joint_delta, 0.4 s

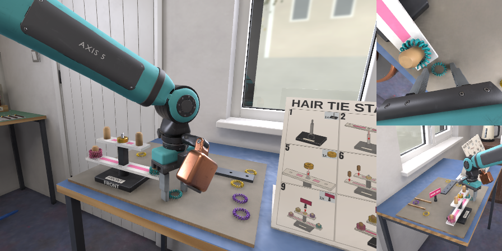R joints 37 3 116 0 61 78, 530 -347 782, 0 0 -100, 91 -42 0, 52. Camera 124 -531 1059, 91 35 -23, 36 -93 3

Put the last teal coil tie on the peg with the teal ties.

R498497495496508504481
